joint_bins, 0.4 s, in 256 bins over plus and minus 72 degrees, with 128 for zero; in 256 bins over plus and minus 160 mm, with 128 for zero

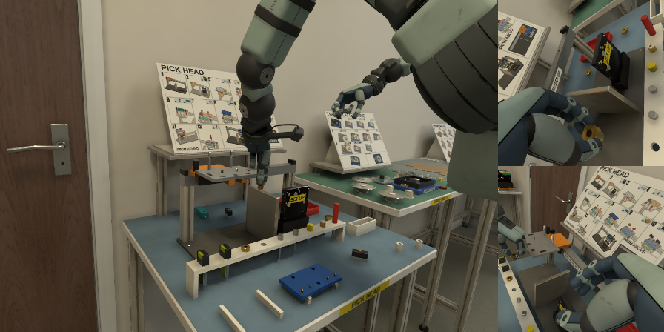R joints 155 34 8 107 -17 -35 -18, 481 -149 391, -28 50 -82, 87 50 0, 29, tips 12 18 105, 20 60 105, 5 61 105, -8 34 55. L joints 140 2 -8 117 -31 4 -43, 487 148 229, 0 0 -100, -74 67 0, 14, tips 13 -26 104, 20 -52 105, 6 -53 105, -9 -35 48. Torso joints 777. Base. Camera -27 565 401, 79 -58 -21, -58 -81 5

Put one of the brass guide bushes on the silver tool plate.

128 128 128 128 128 128 128 93 128 128 128 128 128 128 128 128 128 128 128 128 133 118 135 118 150 127 175 0 128 128 128 128 128 128 128 128 128 128 128 128 128 128 128 128
